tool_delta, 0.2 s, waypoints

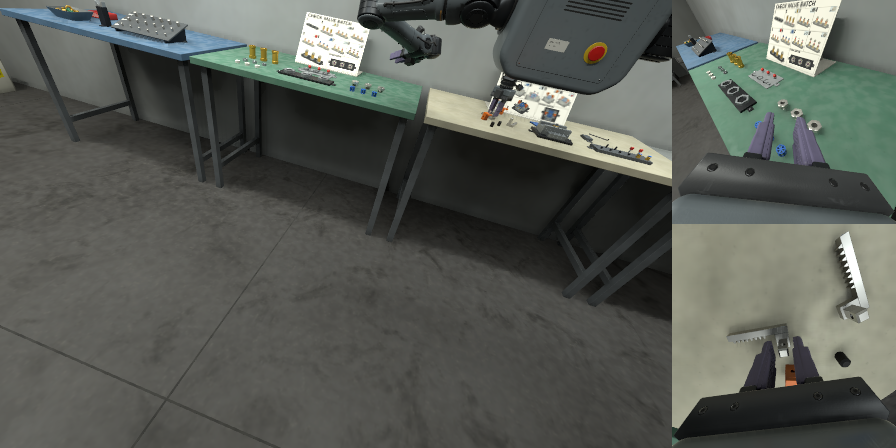R 891 349 1504, 1 100 0, 47 0 -89, 27. L 318 192 1542, -55 38 74, 83 31 45, 29. Base. Camera 1232, 10 63 77, 99 -16 0

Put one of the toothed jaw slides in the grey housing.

R500500500500500499473 L500501499 B501500500
